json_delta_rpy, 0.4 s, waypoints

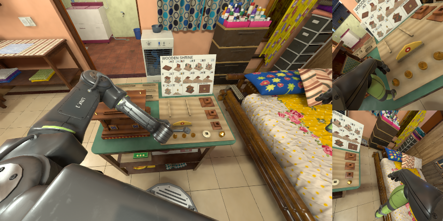R 410 -322 1182, 0 0 -100, 96 -26 0, 96, tips 15 -12 123, 21 106 124, 4 106 125, -13 107 122, -28 104 102. L 404 127 823, 1 -1 -100, -93 -38 0, 55, tips 15 -12 124, 23 -82 125, 6 -82 125, -10 -40 66, -22 -39 60. Base. Head 18 50. Camera 96 22 1417, 61 20 -77, 31 -95 0

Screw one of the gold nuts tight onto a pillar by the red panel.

{"right": {"position": {"x": 0.0, "y": -0.1, "z": 0.0}, "rotation": {"roll": -0.1, "pitch": 0.0, "yaw": 0.0}}, "left": {"position": {"x": 0.0, "y": -2.9, "z": -33.2}, "rotation": {"roll": 0.4, "pitch": 0.6, "yaw": 0.5}, "grip": 0.27, "thumb": {"thumb_x": 0.0, "thumb_y": -15.9, "thumb_z": 0.1}, "index": {"index_x": 0.1, "index_y": 17.5, "index_z": 0.1}, "middle": {"middle_x": 0.0, "middle_y": 17.5, "middle_z": 0.2}, "ring": {"ring_x": -0.1, "ring_y": -0.5, "ring_z": -0.2}, "little": {"little_x": 0.8, "little_y": 0.0, "little_z": 0.2}}, "base": {"forward": 0.1, "left": -0.2, "turn_left": 0.0}}
